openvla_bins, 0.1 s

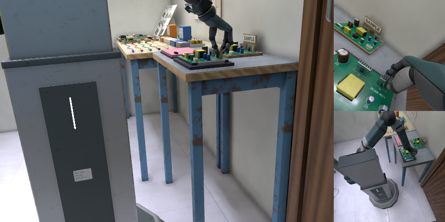R 198 -229 1111, 1 90 43, 98 -10 17, 5, tips 15 37 124, 24 57 125, 6 57 124. Base. Camera 993, -6 -95 -31

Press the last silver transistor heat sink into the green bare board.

128 127 128 128 128 128 0 127 121 131 129 131 130 128 131 129 128 128 128
